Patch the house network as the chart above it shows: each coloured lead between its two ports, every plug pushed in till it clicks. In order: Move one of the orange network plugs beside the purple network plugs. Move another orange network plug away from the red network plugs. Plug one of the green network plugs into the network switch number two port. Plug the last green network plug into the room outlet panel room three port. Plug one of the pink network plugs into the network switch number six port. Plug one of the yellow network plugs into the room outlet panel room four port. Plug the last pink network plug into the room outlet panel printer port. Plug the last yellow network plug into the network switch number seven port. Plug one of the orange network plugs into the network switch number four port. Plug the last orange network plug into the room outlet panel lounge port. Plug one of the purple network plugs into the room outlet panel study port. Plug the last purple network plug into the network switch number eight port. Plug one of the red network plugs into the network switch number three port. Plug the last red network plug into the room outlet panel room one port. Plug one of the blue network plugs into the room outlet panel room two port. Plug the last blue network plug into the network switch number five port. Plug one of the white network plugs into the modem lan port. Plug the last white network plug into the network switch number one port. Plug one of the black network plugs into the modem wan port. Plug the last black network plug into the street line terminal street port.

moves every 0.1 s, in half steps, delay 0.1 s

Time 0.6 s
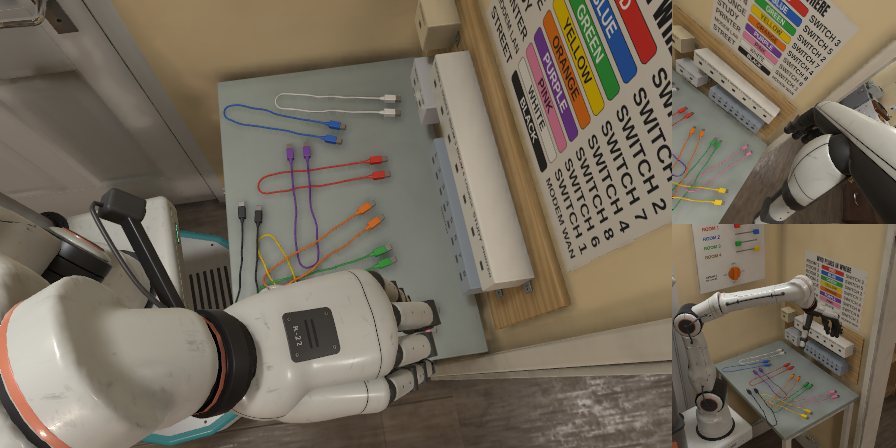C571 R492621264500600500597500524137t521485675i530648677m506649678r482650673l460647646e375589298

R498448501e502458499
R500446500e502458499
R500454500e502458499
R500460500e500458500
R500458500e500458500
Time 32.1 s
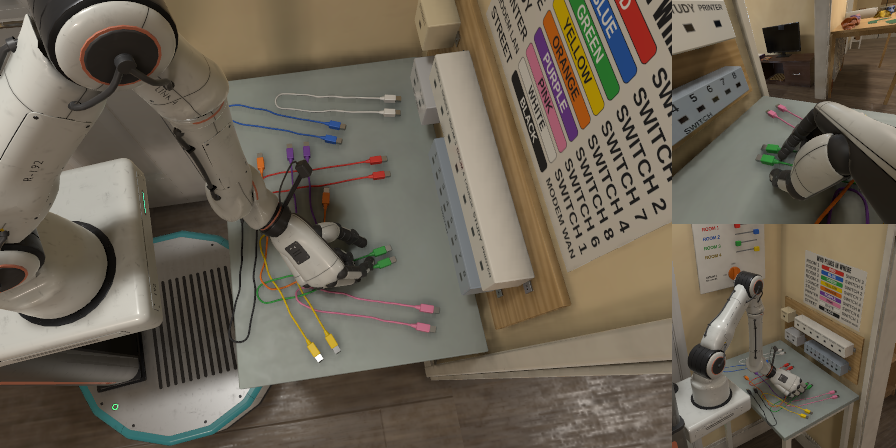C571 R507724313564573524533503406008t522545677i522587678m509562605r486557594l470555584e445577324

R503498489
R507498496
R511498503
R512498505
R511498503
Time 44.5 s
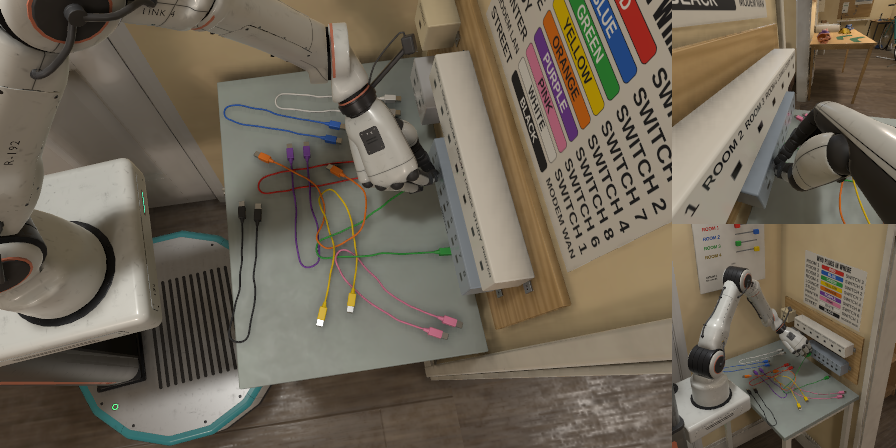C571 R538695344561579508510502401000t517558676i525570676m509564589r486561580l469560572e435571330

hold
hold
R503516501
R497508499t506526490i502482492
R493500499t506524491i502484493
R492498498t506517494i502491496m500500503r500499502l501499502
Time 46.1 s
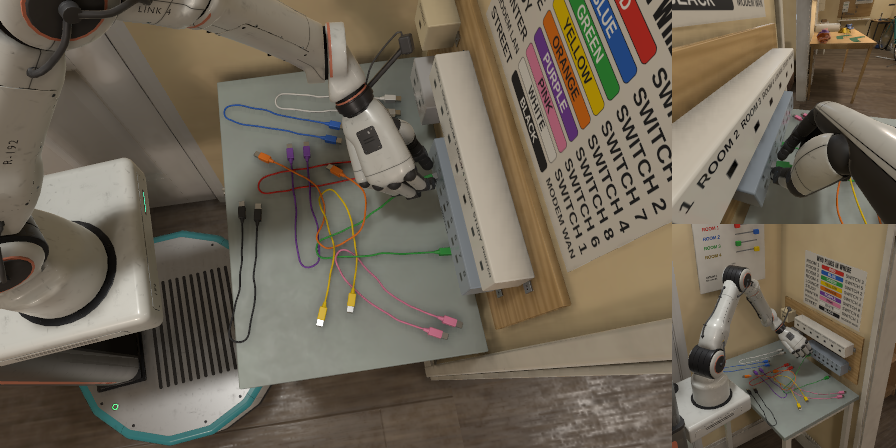C571 R535695343560579508510503401004t521549677i523585678m509562605r486557593l469555585e433569330

R476510493
R486508496
hold
hold
Ri500499500
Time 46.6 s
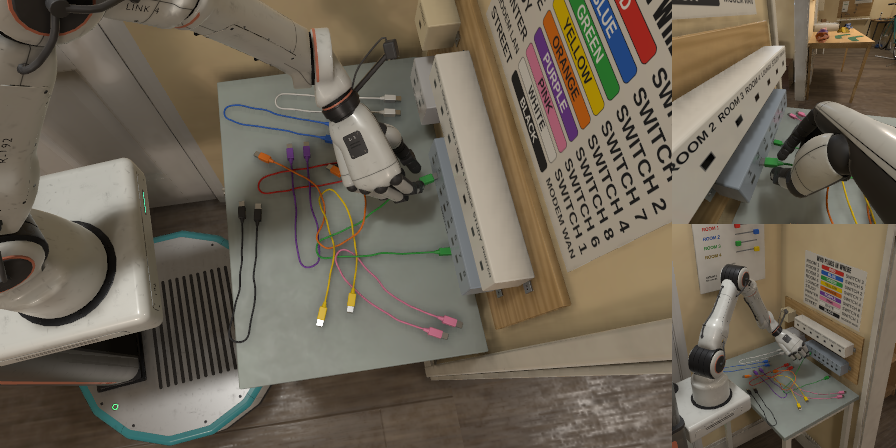C571 R531697343560579508510503401004t521549677i523585678m509562605r486557593l469555585e432569330

R498500496
R497504495i499499500
R496510493
R493512492
R494512494501500497500
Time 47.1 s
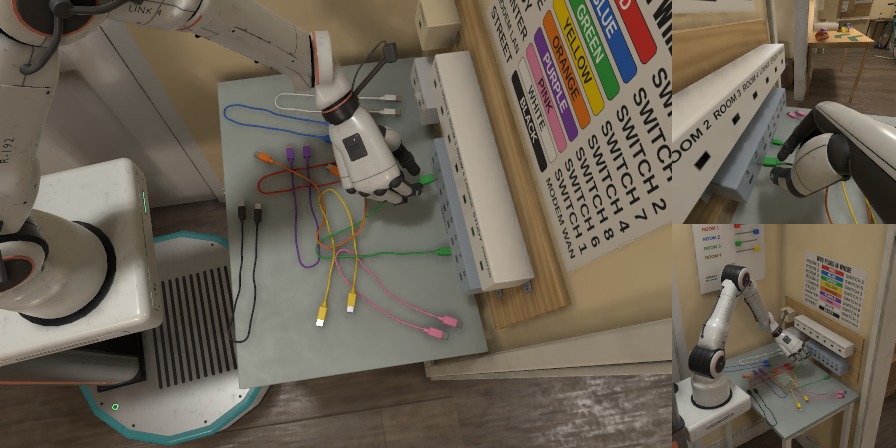C571 R530698342560579508510503401004t521549677i522584678m509562605r486557593l469555585e433569330

hold
R498500496500500500500
hold
Rt500504500i501496500
Rt500506500i501494500
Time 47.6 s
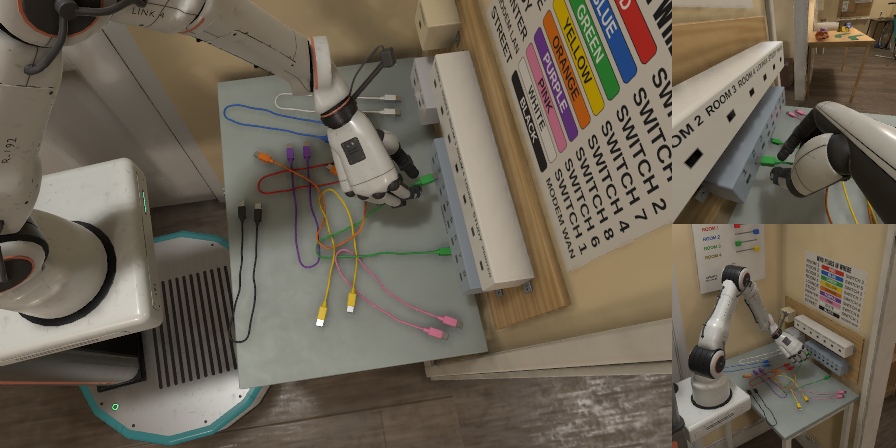C571 R530700342561579508510503401004t521549677i522584678m509562605r486557593l469555585e433570330

Ri501494500
Rt500505500i500500499
Rt500501499i500497499
Rt501507497i501491497m500499498r500500498l501501498
Rt501509497i502487497m500499495r500500496l501501496
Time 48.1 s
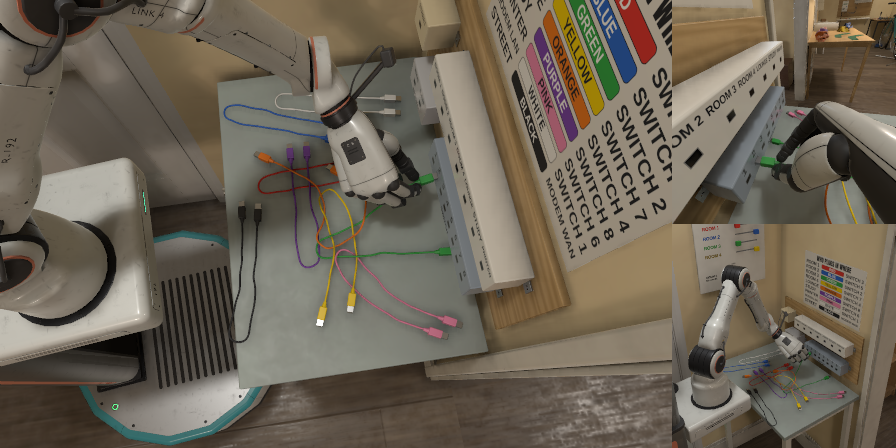C571 R530700342561579508510503401000t521554677i523580678m509562605r486557593l469555585e433570330

Ri502489497r500500496
Rt501509497m500500495r500500496l501501496
Rt501508498i501492498m500500496r500500496l501501496
R503492505t501506498i501494498m500500496r500501496
R507488510m500500496r500501496l500501497
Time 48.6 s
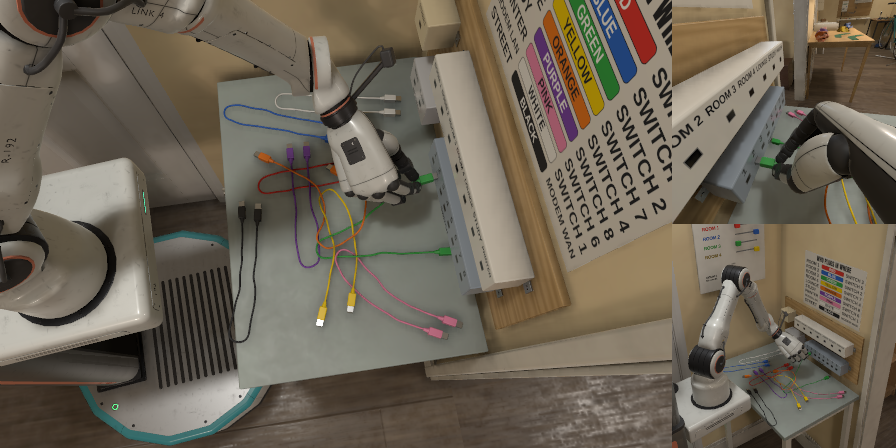C571 R530700342561579508510503401000t521555676i523577678m509562598r486558587l470557578e433570330

R514490508m500501497
R519494506m500501499r500501499
R522496506t502506499m500500501r500501501l500500501
R522498506m500500502r500500502l500499502
R520500507m500500502
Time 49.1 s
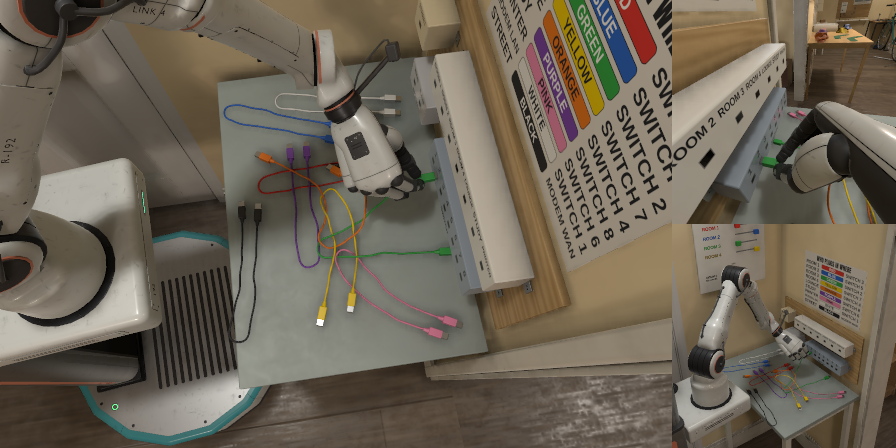C571 R531698343560580508509502400000t519557676i523579679m509562596r486559585l469558577e434570331

Rm500500502r500500502l501499502
R519498506m500500502
hold
hold
hold
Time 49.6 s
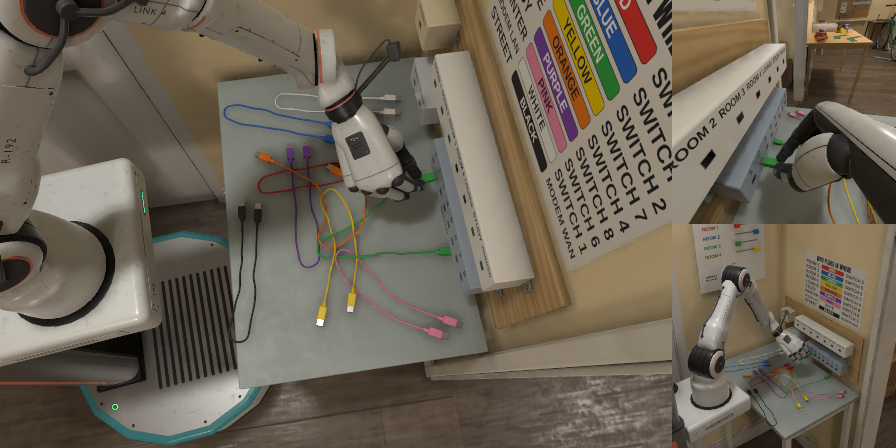C571 R532698343560580507509502400000t519558676i523580679m509562598r486559587l470556579e434571331

R507496508
R497494506
R493496504
R493496499r499499501l500500501
R498498501
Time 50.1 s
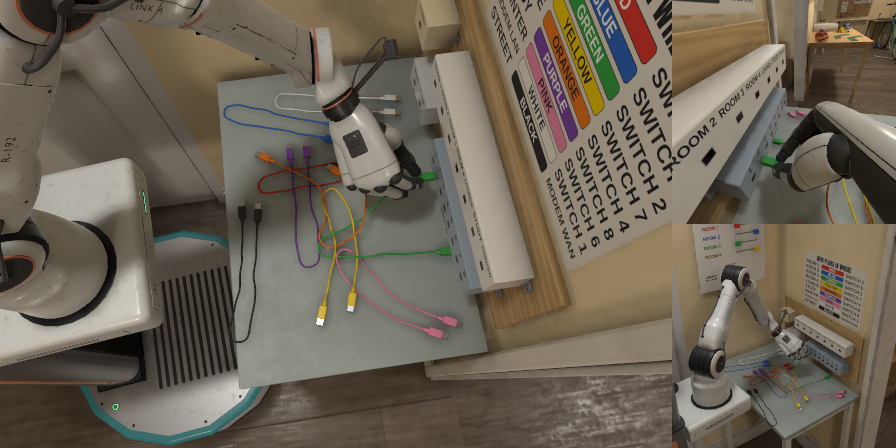C571 R531698344561579508510503401000t521557676i523579679m509562598r486559587l470556579e433570331

R503498501
R510498501r500500499l501500499
R517498502r500501499
R522498504
R523498505
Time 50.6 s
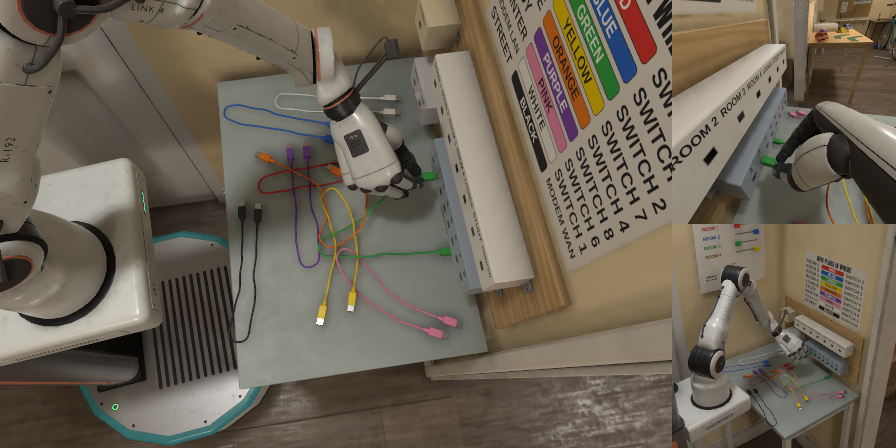C571 R532698344560579508510503400000t520557676i523579679m509562598r486558587l470556579e433570331

R518500504
hold
Rl500500501
Rr500500501
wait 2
R507500501
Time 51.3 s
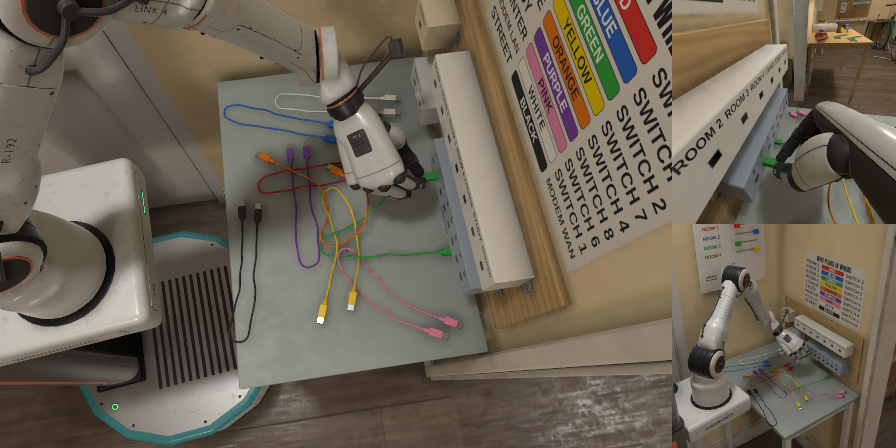C571 R533698344560579507509502400000t520557676i523579679m509562599r486558588l469556580e434571331

R498500496
R498500496t502501499i501495498m500499502r500500501l501500501
Rt501496500i500501499m500499505r500500503l500500502
Rt501493500i499506499m500499505r500498504l501499504
Rt501492501i499506500m500500503r500499504
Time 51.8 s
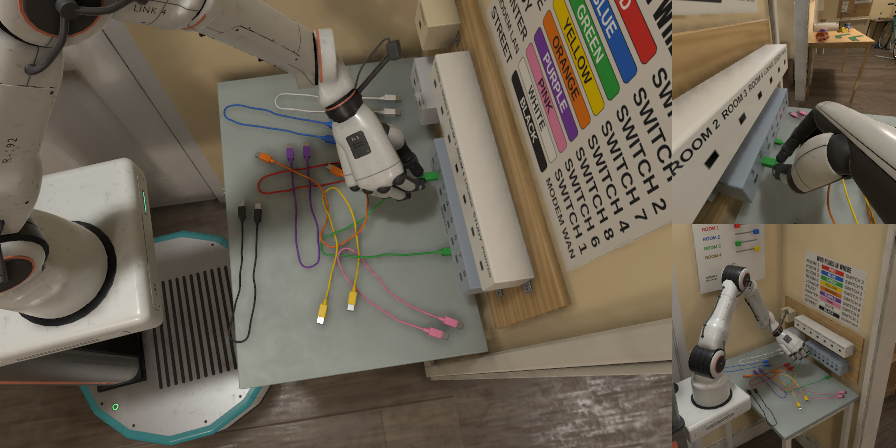C571 R532698343561579508510503401000t521553676i523580678m509561603r486558591l469556582e434570331

Ri499506501m500500502
Rt500498500l500500501
Ri500501500m500500501r500500501
R496494497
R495488498i500499500
R489482497
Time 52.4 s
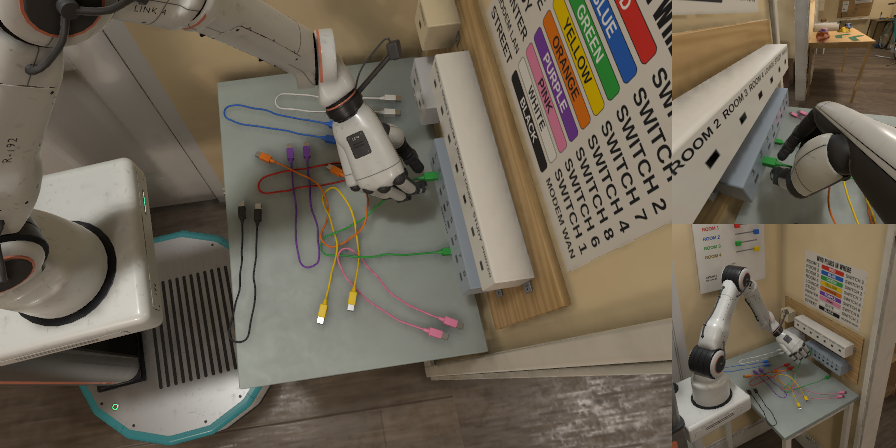C571 R532697343561579508510503401004t522549676i522585678m509562605r486557594l470555585e433570331

R472476495
R453474489
R447484470498500496500
R457500446497500495500
R495524428498500492500
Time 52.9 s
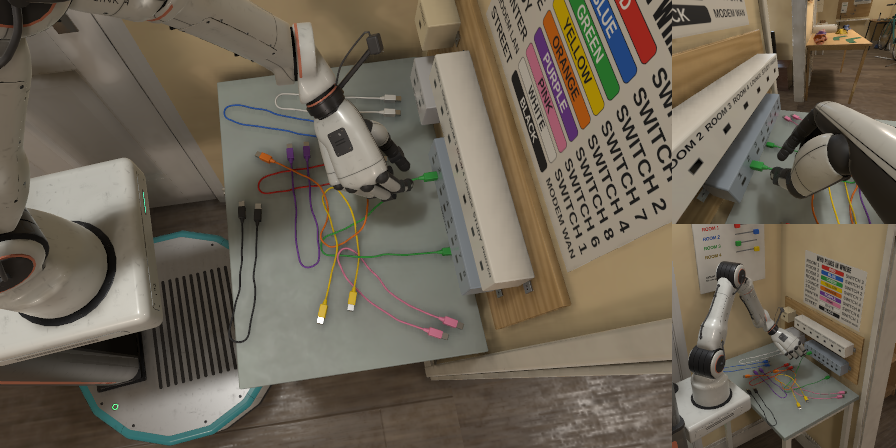C571 R523692341562578508510502401003t522549676i522584678m509562605r486557594l470555585e427564328

R531544415498500492500t500497500i500503499
R545562412499502494500
R547570415502504495500
R553572435504504495500
R560566456i499501501
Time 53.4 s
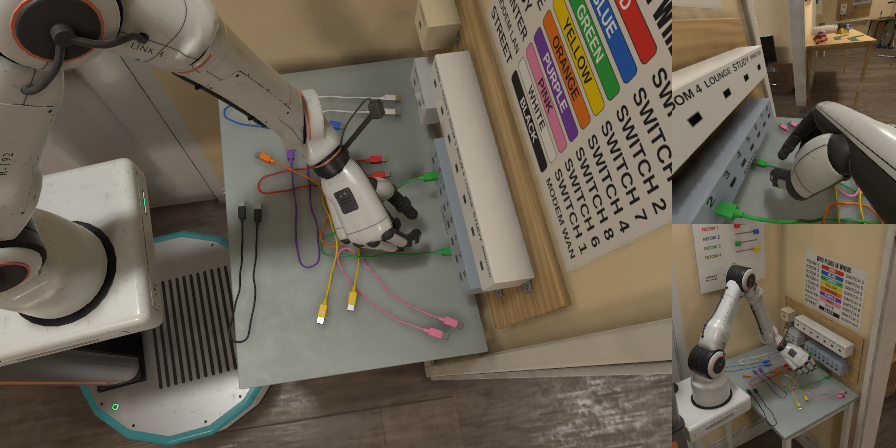C571 R530705319566575507510501400007t521546676i522586677m509562605r486557594l470555585e438570323

R560556476502504499500
R553540492
R538522500
R522512499
R509504500
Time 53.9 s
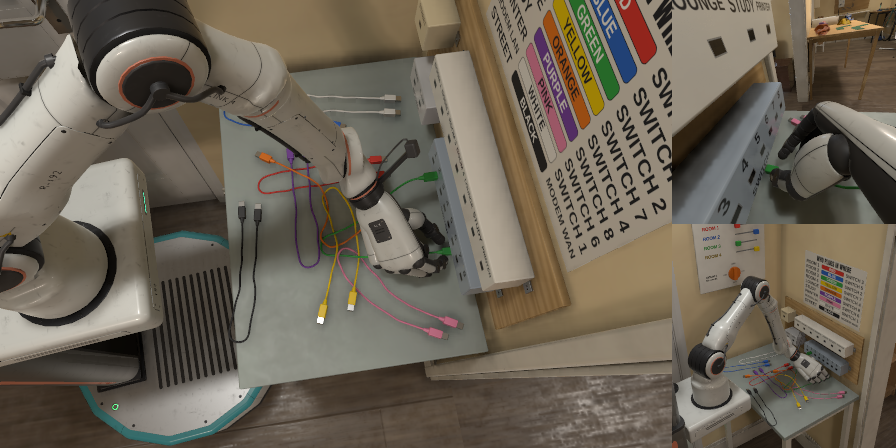C571 R545719313567574507508503400008t521546676i522588678m509562605r486557594l470555585e451583322

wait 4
R500498500
hold
R498498501
hold
hold
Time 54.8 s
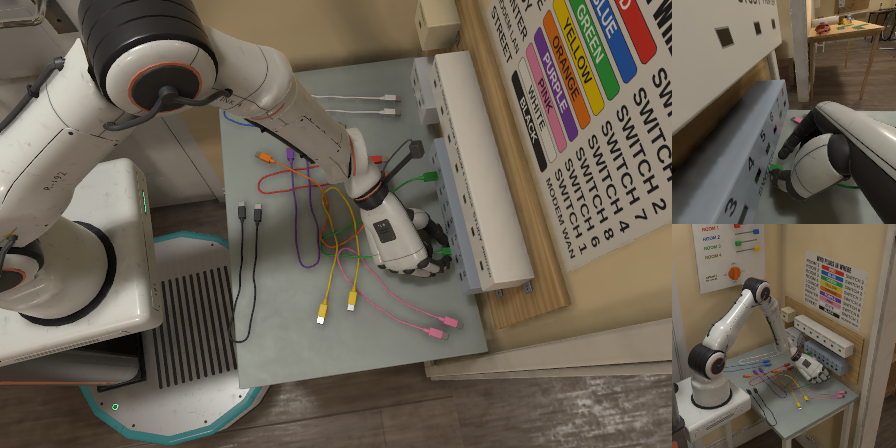C571 R546720313567574507507503400008t521546676i522588678m509562605r486557594l470555585e452584322

hold
R506498499
R512500501
R510508501
R502514499
R497514499
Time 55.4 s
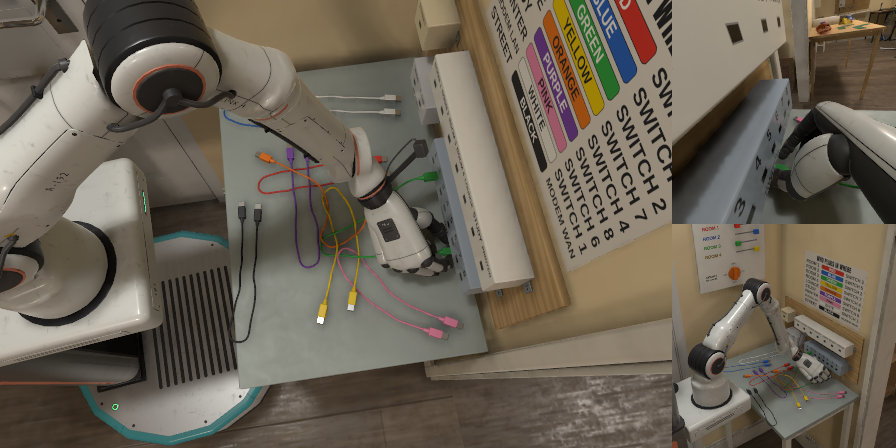C571 R548720314567574507507503400008t521546676i522588678m509562605r486557594l470555585e453586323

R497512499
R499508498
R499506498
hold
hold
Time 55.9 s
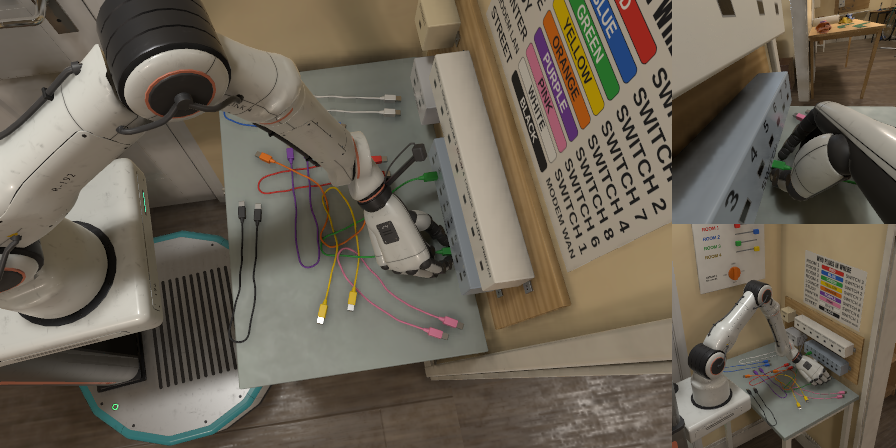C571 R548723314568573507507502400007t521546676i522587678m509562605r486557594l470555585e454588323

hold
R499502498502498499500
Rt500504500i501495500
R497500499500500500500
R498500501i501495500
Rt499504500i500494500
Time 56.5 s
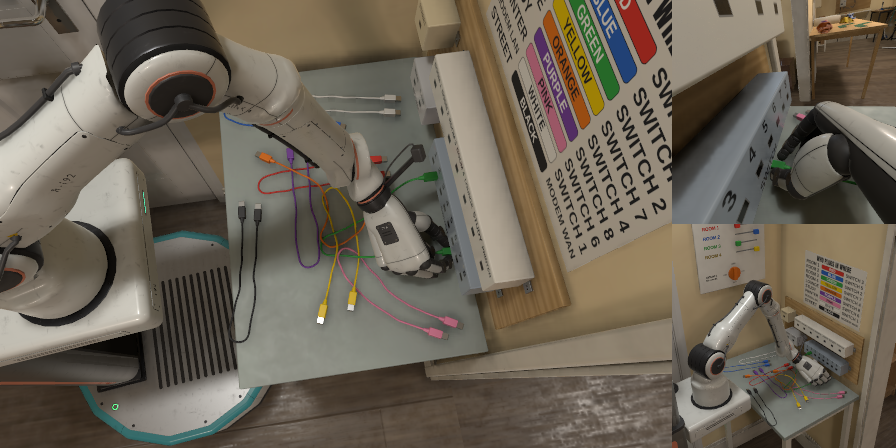C571 R548723314568573507508502400003t522549676i523583678m509562605r486557594l470555585e454588323

R499500498t500501500i500496499r500500499
Rt500505498i501493497m500500497r500501497l501501497
Rt500508497i501492496m500499495r500500496l501501496
Rr500500496
Rt500508498i501493498m500500495r500500496l501501496
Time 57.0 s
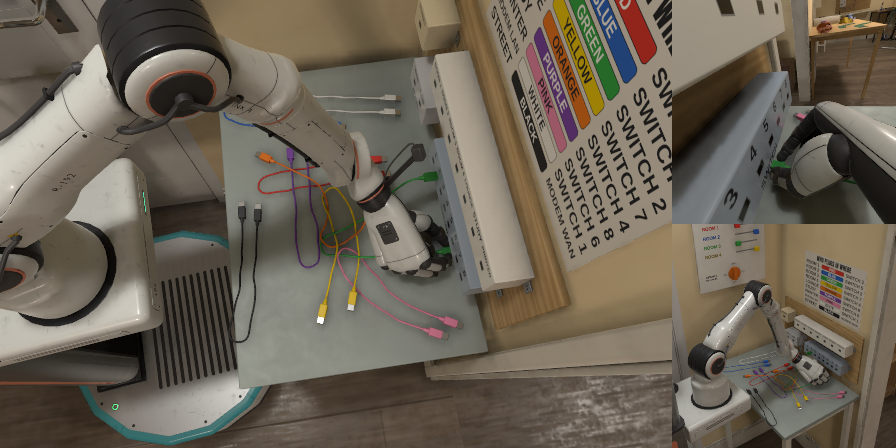C571 R548723314568573507508502400001t522549676i523581678m509562603r486558591l470556582e454588323

R499502498i501492498m500500495r500500496
Rt500508498r500501496l501501497
Rm500500496r500501496l500501497
Rm500500496r500501496l500501497
hold
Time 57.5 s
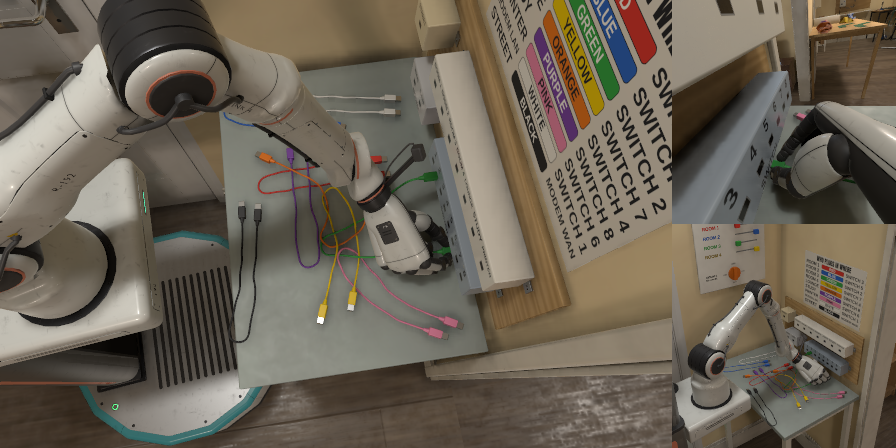C571 R548724314568573507508502400001t522549676i523581678m509562596r486558585l470558577e454588323

Rm500500496r499501496l500501497
R497498499t500512497i502490497m500501496
R495494498i502489497r499502498l500501498
R489482497m500502498r500502499
R480466497t501508498i501492498r500502499l500500499
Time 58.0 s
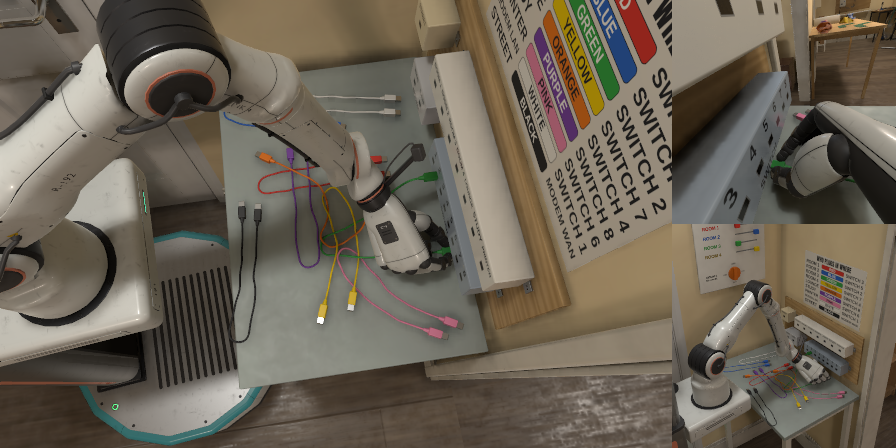C571 R548723314568573507508502400001t521550676i523581678m509563590r486559580l469559573e454588323

R463456499500498500500t501505499i500495498
R443450504500494500500m500500501r500500501l501499501
R430446513497490499500m500499502
R427444524496488497500t502508498i501493498
R438438536497488499500t502509497i501492497m499500500r499501499
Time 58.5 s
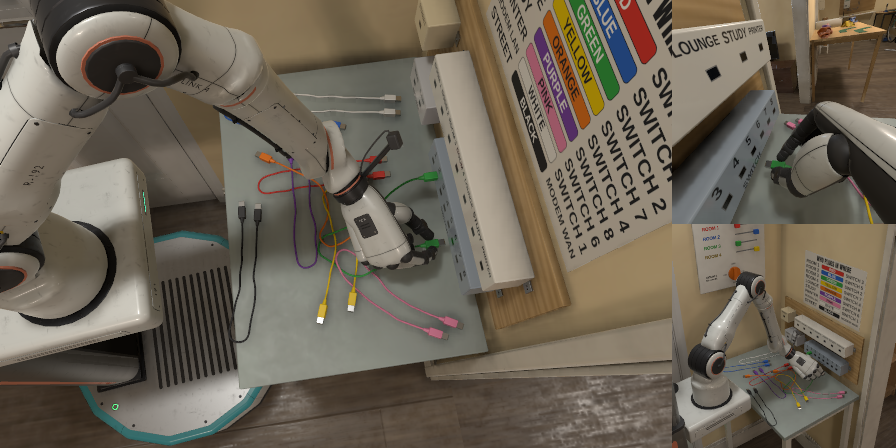C571 R534710316567573510513501401002t521549677i523581678m509563591r486560581l469559573e441572322

R460424547t502510497i502491497m500501499l500501499
R480414552500498500500t502511497i502489497
R491410555t502512496i502488496m500500499
R491408555
R487412555499500498500
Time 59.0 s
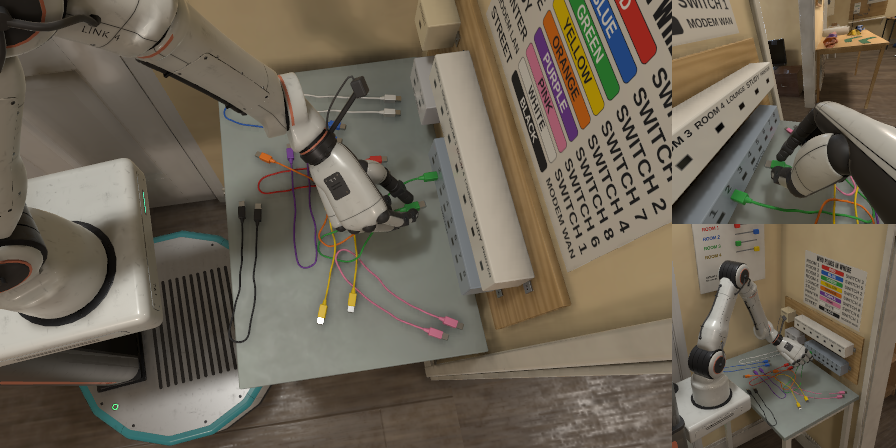C571 R526691328568573512517500402001t521550676i523581678m509564590r485561580l469560573e427561321

R486410558496502497500r500501499
R489414556496502497500
R506432549496502497500
R529460537
R542484523
